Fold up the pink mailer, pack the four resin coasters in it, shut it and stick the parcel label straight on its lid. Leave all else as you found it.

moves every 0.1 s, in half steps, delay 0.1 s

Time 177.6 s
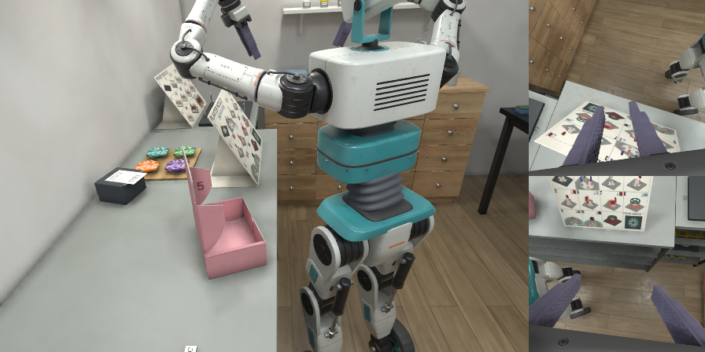C529 R563552603459590488501514599111e651524582 L486552565534590526544509411038e446540493

B500500580
B500500581
R499500498 B500500582
B500500584
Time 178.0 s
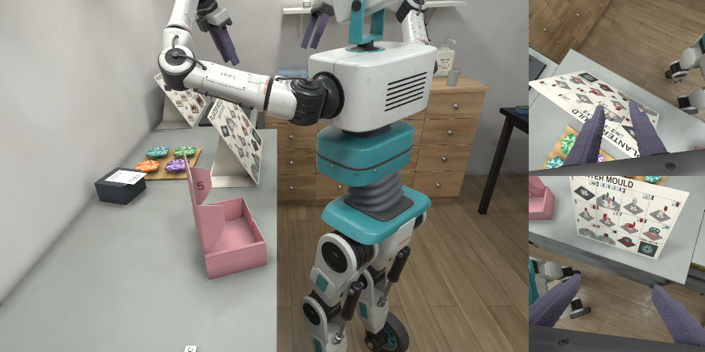C529 R534552596463590478477514596111e625524597 L469552542527590534564509424038e447540462

R500500500 B500500585
L499500498 B500500585
R500500500 B500500585
B500500585
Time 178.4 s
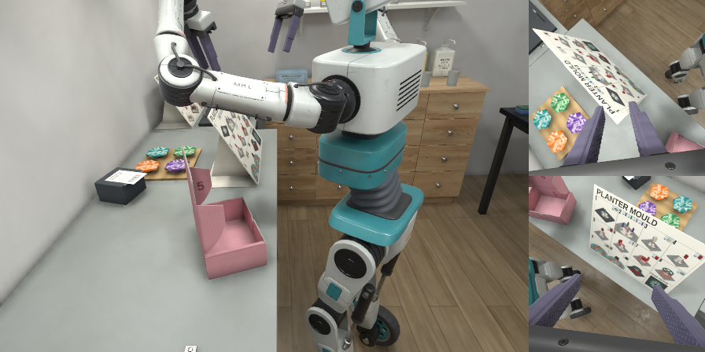C529 R506552582470590470454514587111e594524606 L457552512518590539582509443038e456540429

B500500584
B500500583
B500500582
B500500580
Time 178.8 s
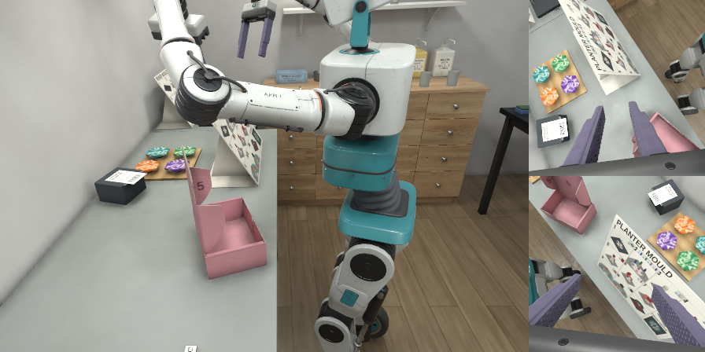C529 R482552561479590463433514573111e561524606 L453552481507590543594509466038e474540401

B500500578
B500500575
B500500572
L501500502 B500500569
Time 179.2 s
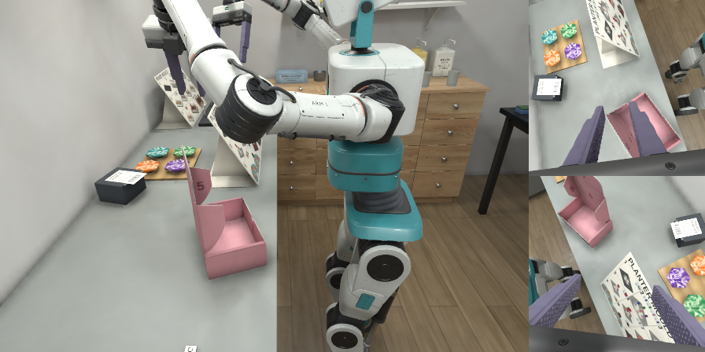C529 R466552536488590459417514555111e532524599 L456552451497590543599509489038e496540379

B500500566
B500500562
B500500558
R501500502 B500500553
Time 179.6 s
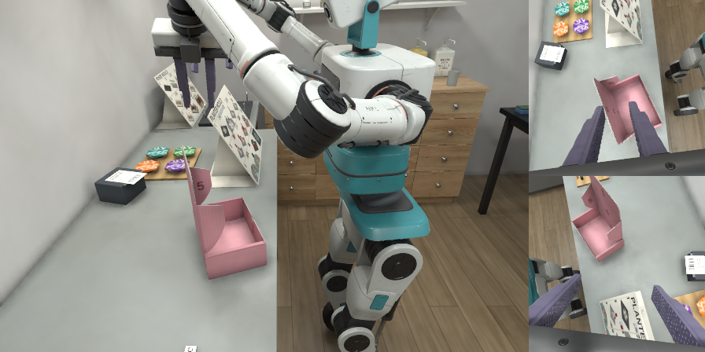C529 R457552513496590457408514537111e509524588 L465552428488590542599509509038e518540365

B500500549
B500500544
B500500539
L498500501 B500500534
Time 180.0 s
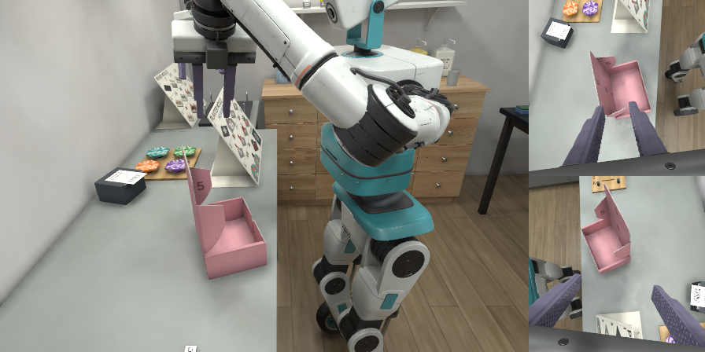C529 R454552495503590457404514522111e493524577 L474552412482590539597509524038e536540357

B500500528
R499500503 B500500523
B500500518
L499500503 B500500512
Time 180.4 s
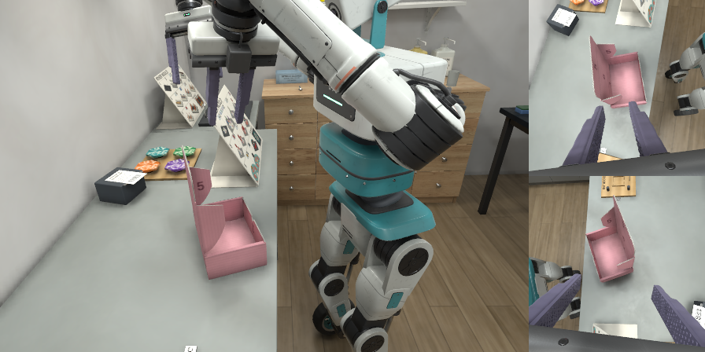C529 R453552484507590458402514514111e485524569 L481552403478590537594509533038e547540354

B500500506
hold
hold
hold
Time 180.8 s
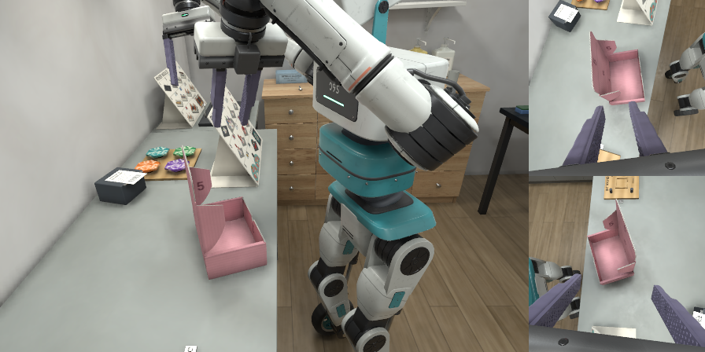C529 R453552481508590458402514511111e483524567 L482552401478590537593509535038e550540354

hold
R475520504504516500500
R451540509507530501500
R442550509507536501500
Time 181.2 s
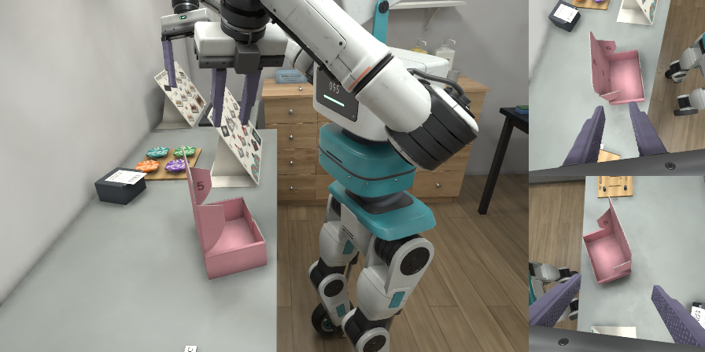C529 R449555482504591459403513519111e483524567 L482552401478590537593509535038e550540354

R442548509507536501500
R442548509510536502500
R444548508510536502500
R442548509508536503500
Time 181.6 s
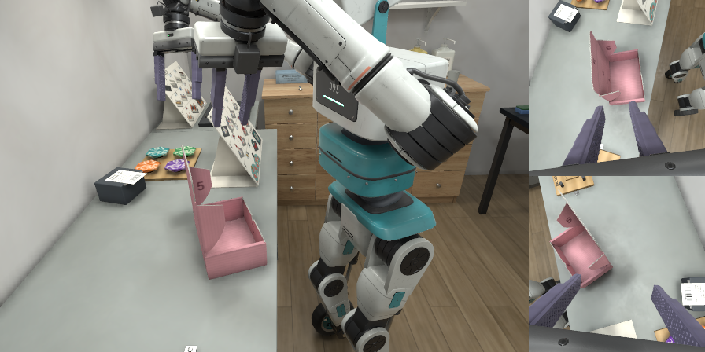C529 R437566484494594466412511546111e482526566 L482552401478590537593509535038e550540354

R442548513508536503500
R444554521508536503500e491502487
R445560529507534501500e495504494
R451564549507530501500e499514512
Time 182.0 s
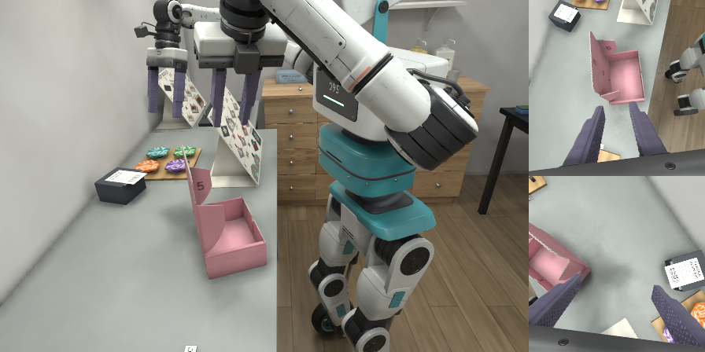C529 R424577487484595475427506568111e480527563 L482552401478590537593509535038e550540354

R460568567505524502500
R474568578504516503500
R484564584503510501500
R487560587503508501500
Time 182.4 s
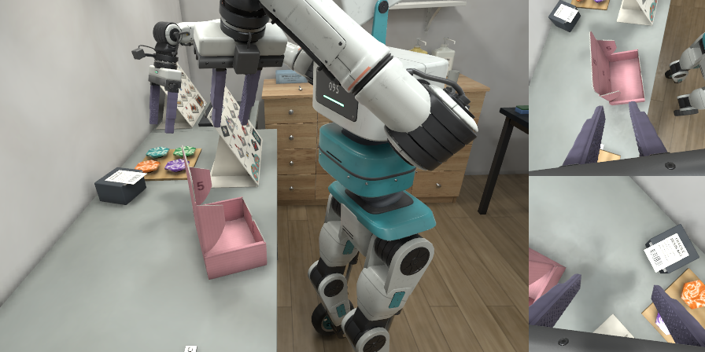C529 R417592502480596481439503579111e480532569 L482552401478590537593509535038e550540354

R490562588502508499500
R489564586502506499500
R487562587503506501500
R488562589503508501500
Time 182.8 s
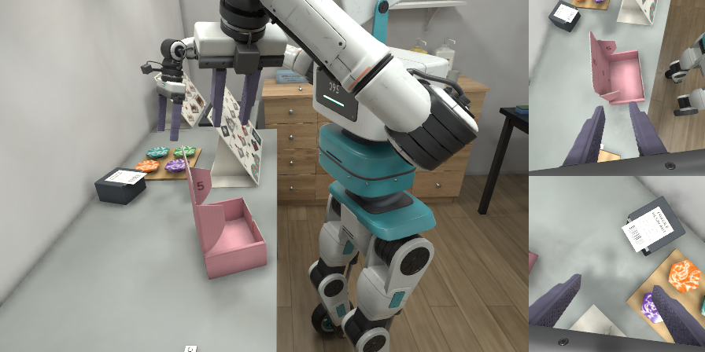C529 R414606521479596483443502582111e484540580 L482552401478590537593509535038e550540354

R489560586503508501500e524528535
R487560587502506499500e524524530
R487560587502506499500e522526527
R487562587503508501500e521524523
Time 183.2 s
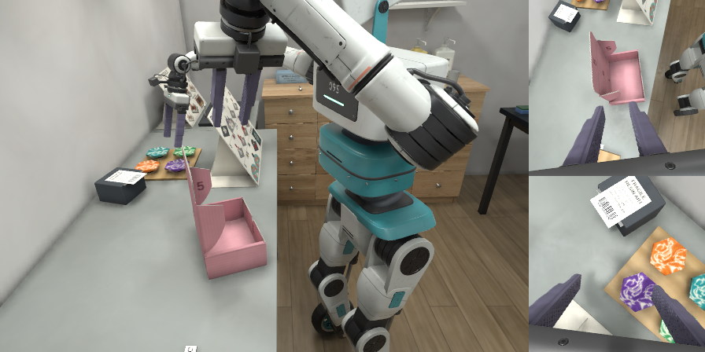C529 R411619540479597485448501585111e490547588 L482552401478590537593509535038e550540354

R489558581503508501500
R494536550
R497512517
hold
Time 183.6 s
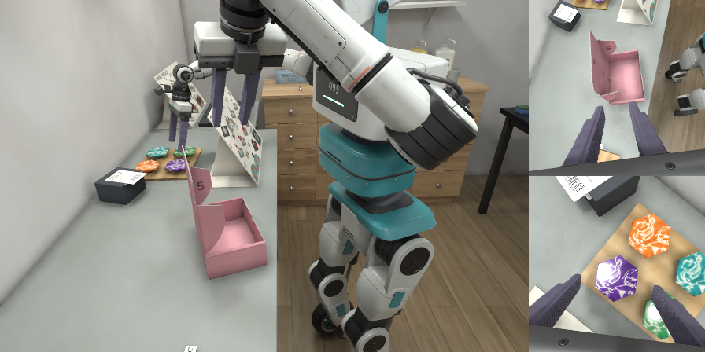C529 R410629554478597487451500587111e493552592 L482552401478590537593509535038e550540354

hold
hold
hold
R496536497
R492572497
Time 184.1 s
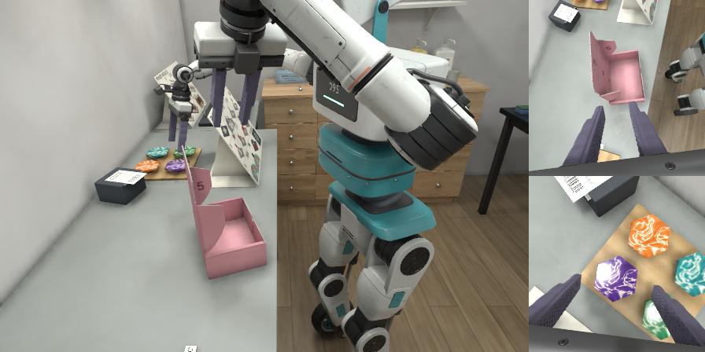C529 R410629554478597488451500587111e493552592 L482552401478590537593509535038e550540354

R490578498
R489564496
R493552495
R494542496
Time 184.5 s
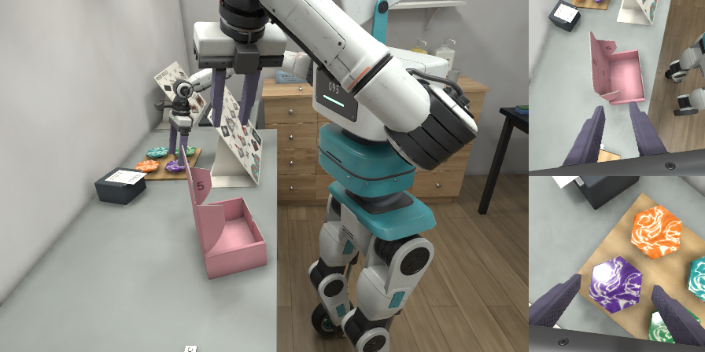C529 R408644553478597488451500587111e489555588 L482552401478590537593509535038e550540354

R495524498
hold
hold
R500500500500500500460
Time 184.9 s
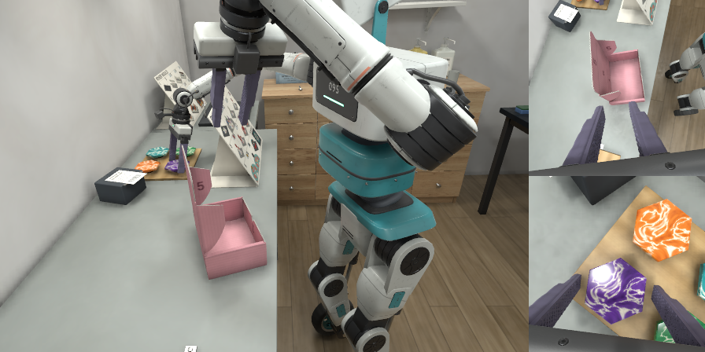C529 R407649553478597488451500587111e487557587 L482552401478590537593509535038e550540354

hold
hold
hold
hold
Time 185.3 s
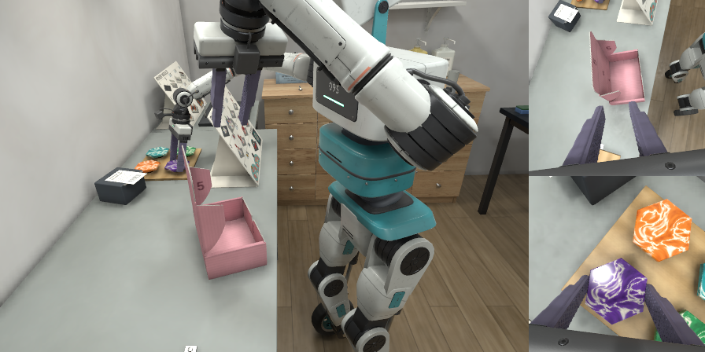C529 R407650553478597488451500587086e487557587 L482552401478590537593509535038e550540354

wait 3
R501464497
R504432489
R508424462
R513432433500500500500
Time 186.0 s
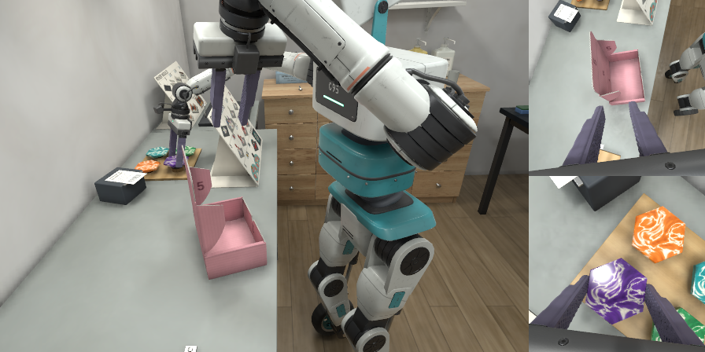C529 R407642552478597488451500587086e488555588 L482552401478590537593509535038e550540354

R514440415
R515444410
R517446409
R518446411500502500500
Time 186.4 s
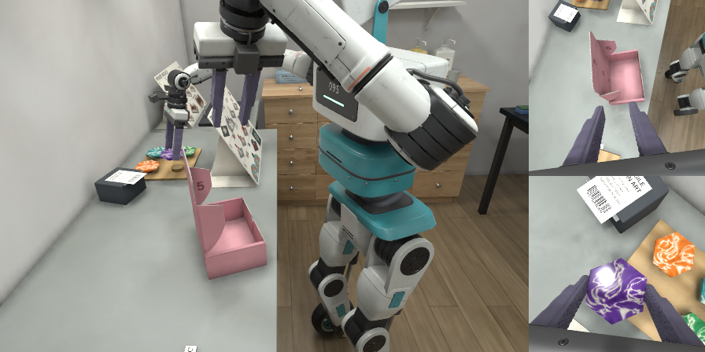C529 R410629535477597488451500587086e486550585 L482552401478590537593509535038e550540354

R515444410
R515446410
R515446410
R518446411499502498500e479462448
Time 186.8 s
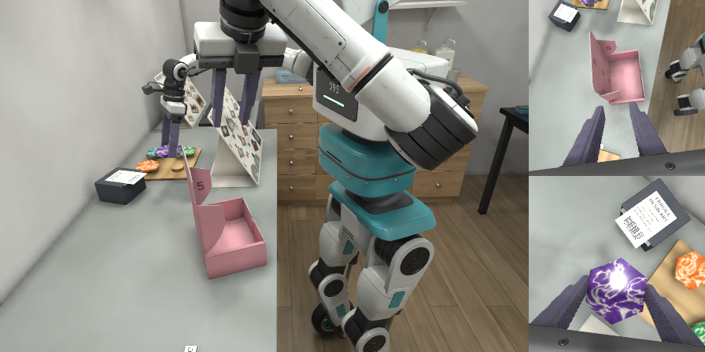C529 R413617515477597488452499588086e481544577 L482552401478590537593509535038e550540354

R522444411
R527446415
R547456429500502500500
R573466450499506498500
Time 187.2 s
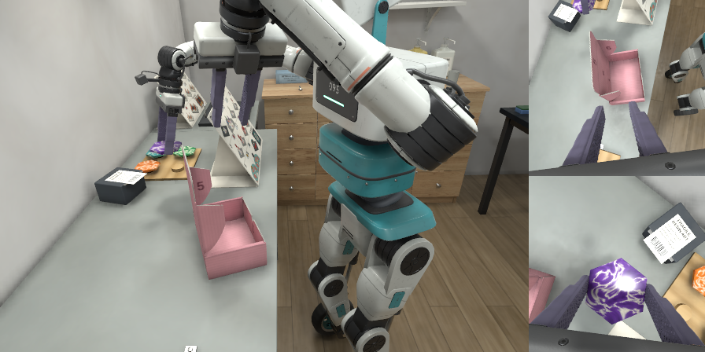C529 R418605496478597488453500588086e476536565 L482552401478590537593509535038e550540354

R592480479499508498500
R603496505499508498500e524484535
R606504519499508498500e528488542
R606508519501508497500e524492535
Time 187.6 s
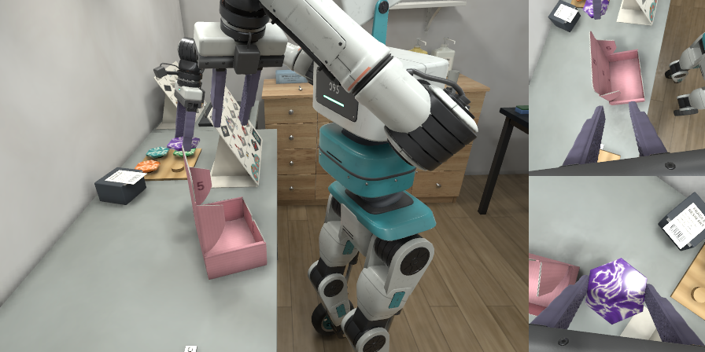C529 R437600490477597490458500591086e479532567 L482552401478590537593509535038e550540354

R605514508501508497500e515496521
R598522491501508497500e504490498
R582532463501506497500e486482462
R564544437501504497500e470482426
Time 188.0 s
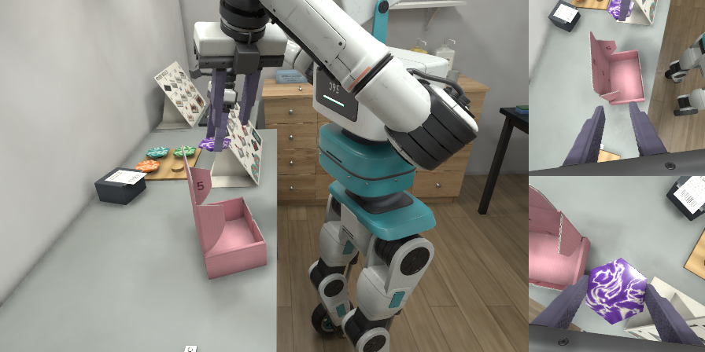C529 R459603491476597491464500593086e483530572 L482552401478590537593509535038e550540354

R548548418499504498500e463486404
R536548411e465494394
R529548410498502501500e470502390
R526548409498502501500e476510389
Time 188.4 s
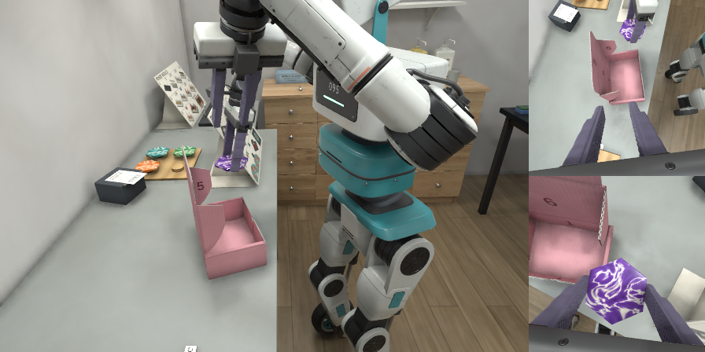C529 R471613475477597493467499594086e476526552 L482552401478590537593509535038e550540354

R516546407e484518392
R502546405e489526398
R485548407498500501500
R473552415
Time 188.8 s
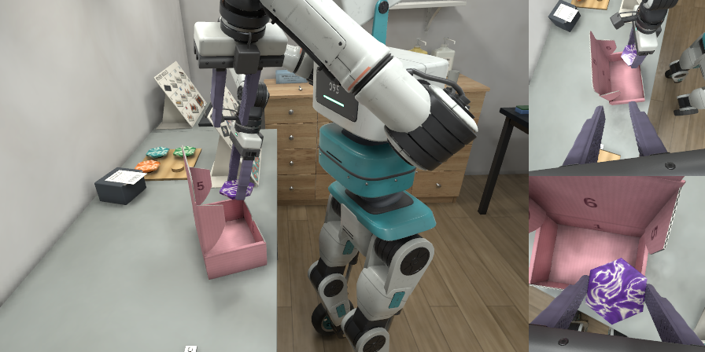C529 R474623455477597493468499595086e472530527 L482552401478590537593509535038e550540354

R468568436496500502500
R467584461
R468590480
R471586492
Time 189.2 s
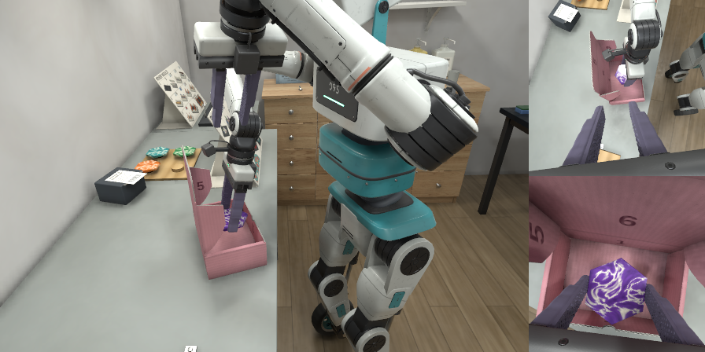C529 R469638441476597492468500595086e471541512 L482552401478590537593509535038e550540354

R481566498e498536483
R491540500
R498518501
hold
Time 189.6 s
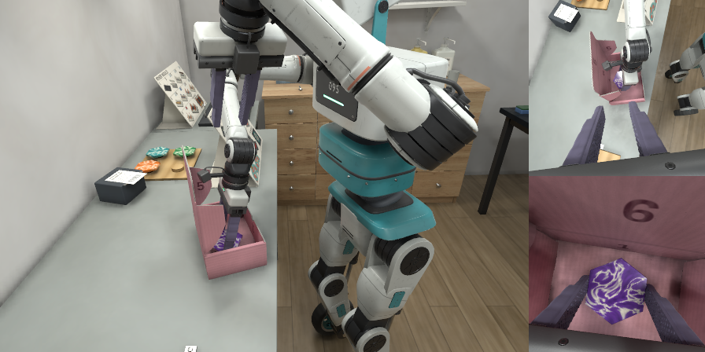C529 R465653439476597491468500595086e470549509 L482552401478590537593509535038e550540354

hold
hold
R500498500501500502517
hold
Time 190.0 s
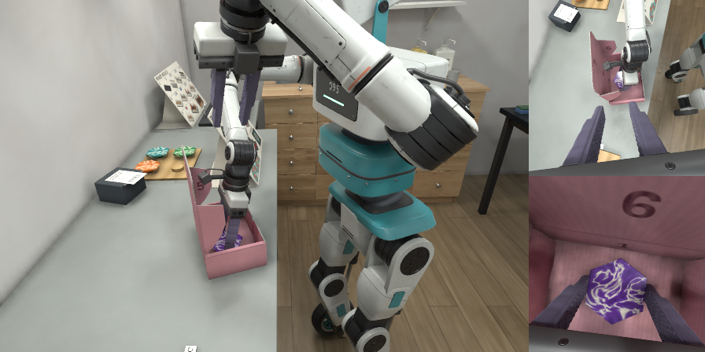C529 R465654439476597491468500595086e470550509 L482552401478590537593509535038e550540354

R500500500500500500500
hold
hold
hold
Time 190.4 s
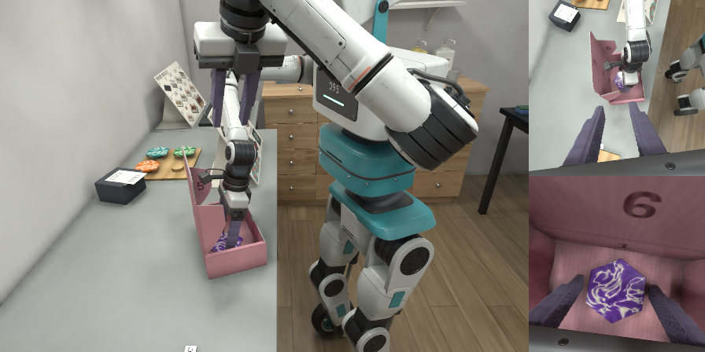C529 R465653439475597492468500595103e470550509 L482552401478590537593509535038e550540354

R500494500
R505464502
R511432504
R522422509
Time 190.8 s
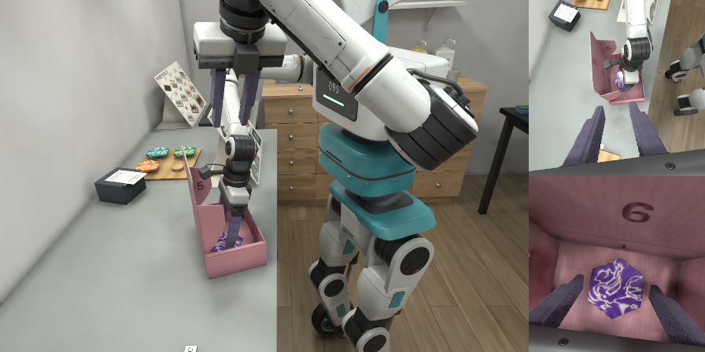C529 R466648440475597491468500595103e470548509 L482552401478590537593509535038e550540354

R535424512
R539426512
R537430520
R525444550501500497500
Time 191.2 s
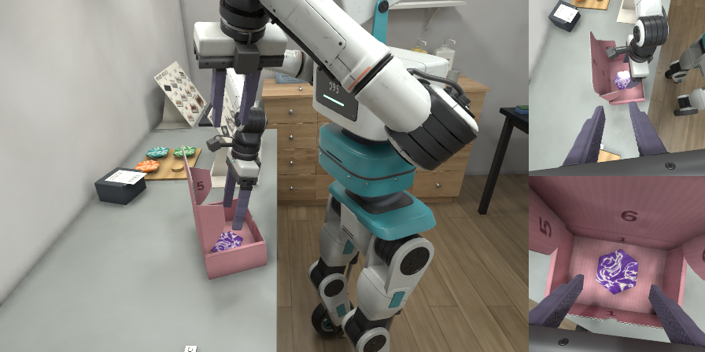C529 R473631442475596491468500595103e471537514 L482552401478590537593509535038e550540354

R512460581501498497500e501462578
R503468597
R501466596502498499509
R489462586
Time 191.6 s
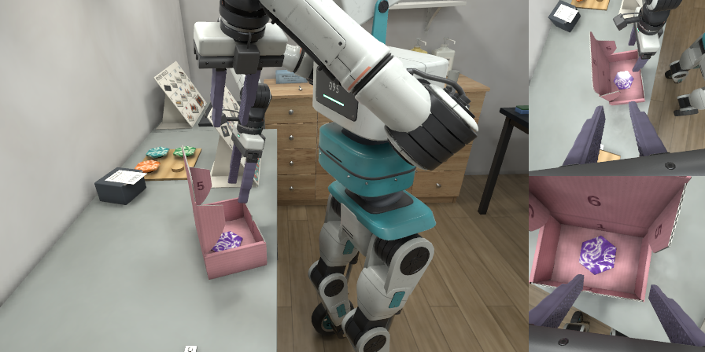C529 R476622459476597491467501594103e472529530 L482552401478590537593509535038e550540354

R476456577502498499500
R470454573502496499500
R470452573502496499500
R469452572
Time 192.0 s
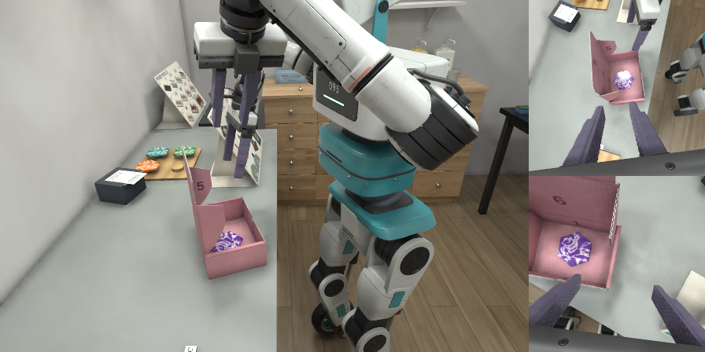C529 R471612476476597490464501593112e475527552 L482552401478590537593509535038e550540354

R469452572502498499500e537504584
R470452571502496499500e541506578
R465456564
R437474531501496502500
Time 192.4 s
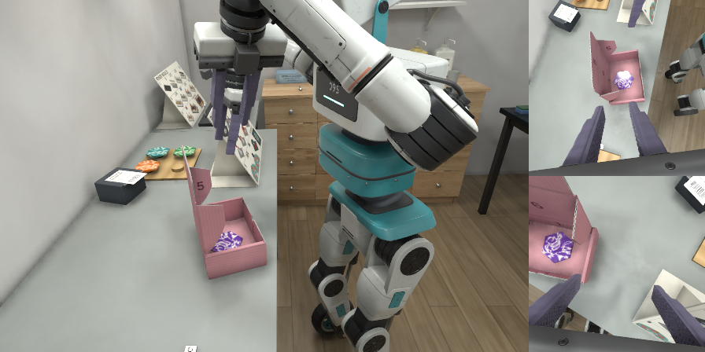C529 R464602492477597490462501593112e483528571 L482552401478590537593509535038e550540354

R407492497501494502500
R393502478503494501500
R392502476501496502500e473498455
R392500480499496503500
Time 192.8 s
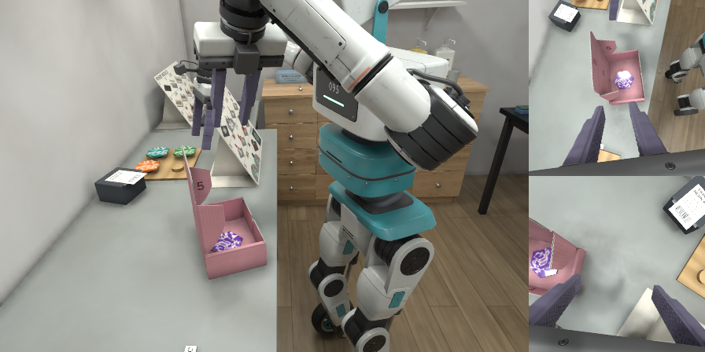C529 R444600491478597490458500591112e482531572 L482552401478590537593509535038e550540354

R394502490499494503500
R402510515499494503500
R416520546499496503500
R444526577499498503500
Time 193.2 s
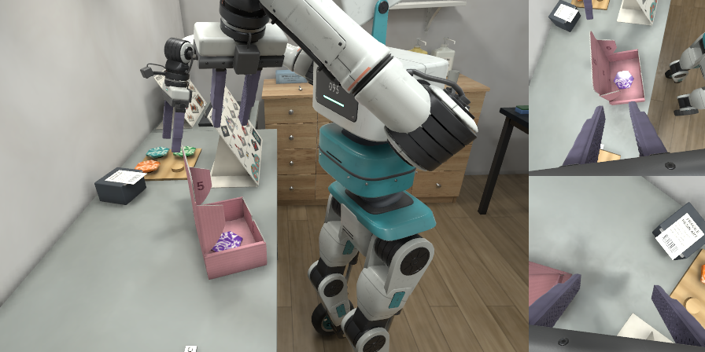C529 R423601493478597488455500589112e477533564 L482552401478590537593509535038e550540354

R472528597501498502500
R488530602e533522566
R491530603
R491530603
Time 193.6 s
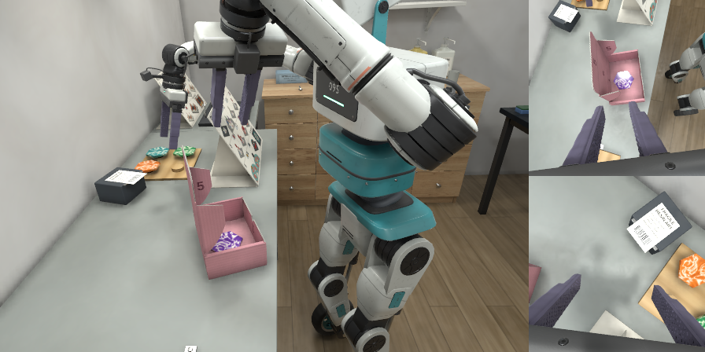C529 R417607513477597488453500589112e481539575 L482552401478590537593509535038e550540354

R492532605500498500500
R492532605
R492530605
R491530603
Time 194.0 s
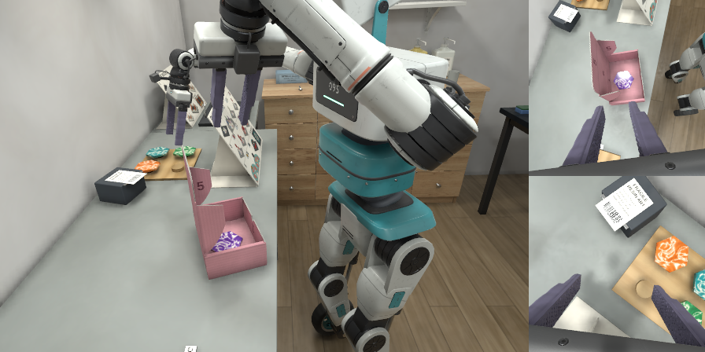C529 R415614536477597487452500588112e490547588 L482552401478590537593509535038e550540354

R491530603
R491530603
R492530605502498499500
R492532605
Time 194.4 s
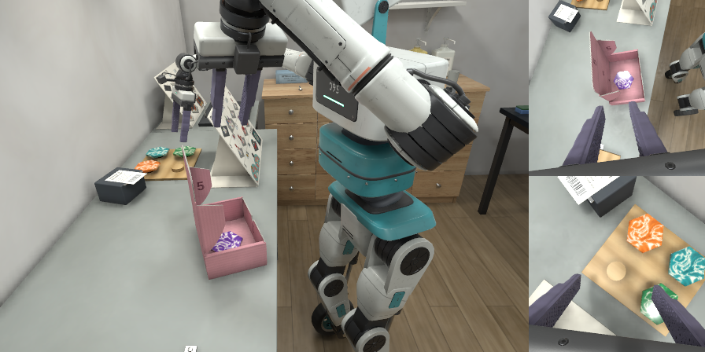C529 R413621559478597487452501588112e497553595 L482552401478590537593509535038e550540354

R489530604e519506511
R489530604501500502500
R492526596
R496518560
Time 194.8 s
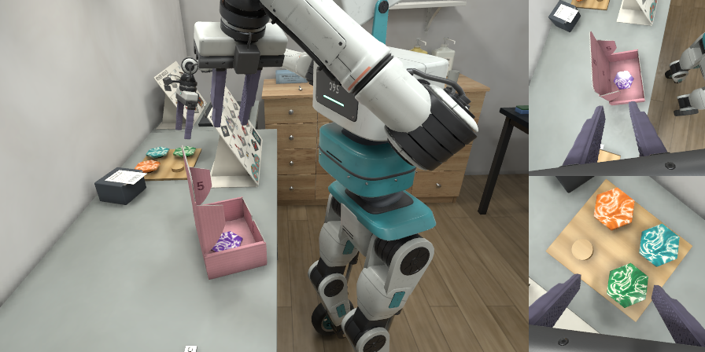C529 R411627582478597487451500587112e500555598 L482552401478590537593509535038e550540354

hold
R498500501
R499500498
R499506498
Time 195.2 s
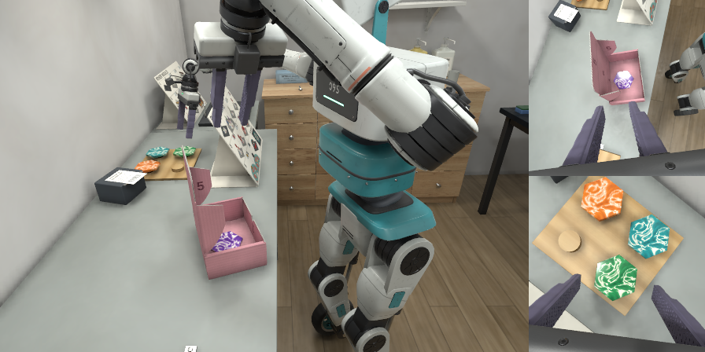C529 R410629587477597488451500587112e500556598 L482552401478590537593509535038e550540354

R496536496
R490568494
R487576493
R487564493
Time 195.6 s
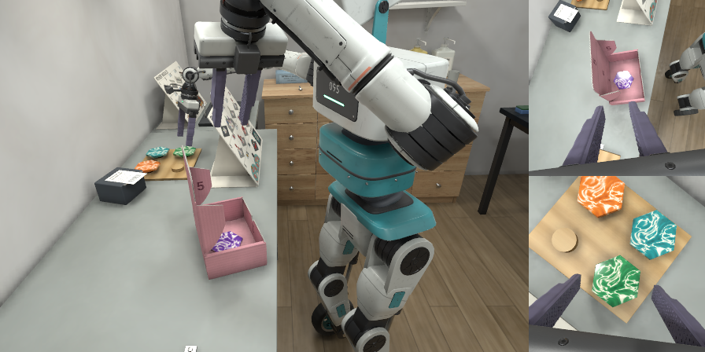C529 R409639586478597488451500587112e498557597 L482552401478590537593509535038e550540354

R491552496
R494542496
R495524498
hold
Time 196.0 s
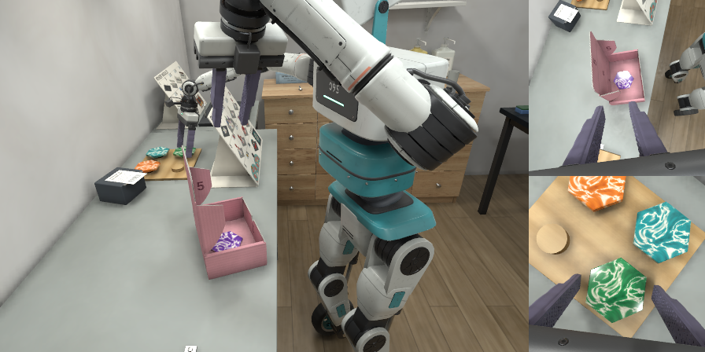C529 R407649585478597488451500587112e494559593 L482552401478590537593509535038e550540354

hold
R500498500500498500460
R500500500500500500460
R500500500500500500460
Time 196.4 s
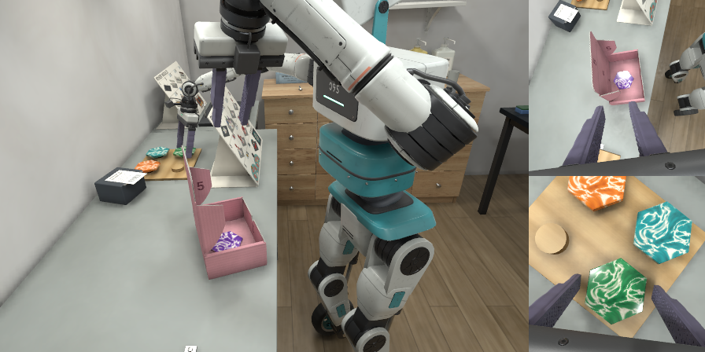C529 R407649585478597487451500587112e493560593 L482552401478590537593509535038e550540354

hold
R500500500
R500500500500500500480
hold
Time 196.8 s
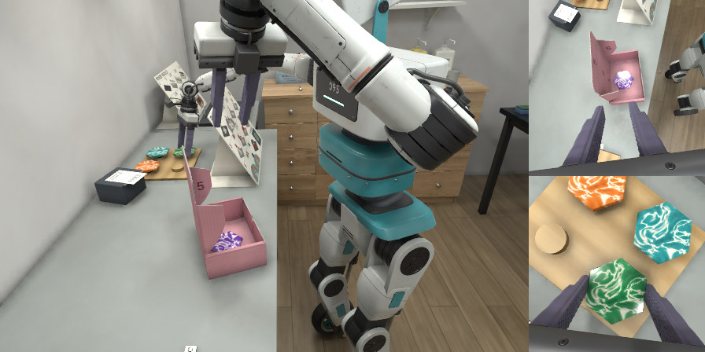C529 R407650585477597488451500587086e493560593 L482552401478590537593509535038e550540354

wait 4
R500466496
R502434486
R507428456
R510442426
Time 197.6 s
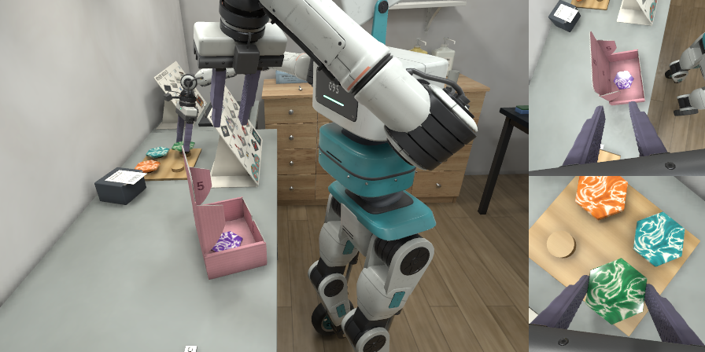C529 R407641582477597488451500587086e495558594 L482552401478590537593509535038e550540354

R509452406
R511458401499502498500
R513460400e490480489
R513460400e486476485
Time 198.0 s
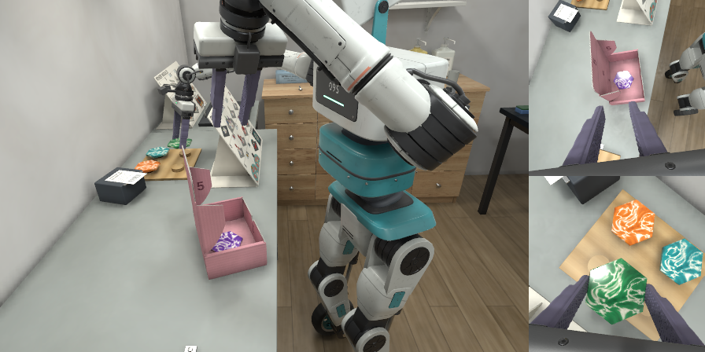C529 R410630562478597488452500588086e496555595 L482552401478590537593509535038e550540354

R513460400e478474478
R513460400
R511460401
R511460401500502500500
